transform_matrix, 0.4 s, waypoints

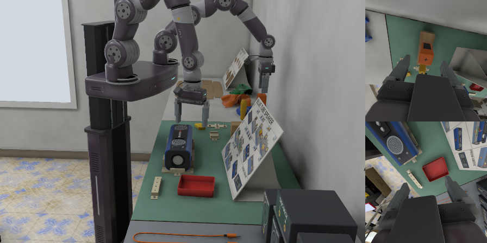R 347 -190 244, -1 0 -100, 100 0 -1, 94. L 489 375 256, 0 0 -100, 35 -94 0, 80. Base. Camera 829 -1396 697, -37 87 -33, 92 40 1
right matrix: -0.003 1.000 -0.006 0.347 1.000 0.003 0.003 -0.190 0.003 -0.006 -1.000 0.244; gripper: 0.094
left matrix: 0.938 0.346 -0.002 0.489 0.346 -0.938 0.003 0.375 -0.001 -0.003 -1.000 0.256; gripper: 0.080
base: 0.000 0.000 0.000

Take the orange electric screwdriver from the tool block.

left matrix: 0.937 0.350 -0.001 0.487 0.350 -0.937 0.003 0.374 0.001 -0.003 -1.000 0.166
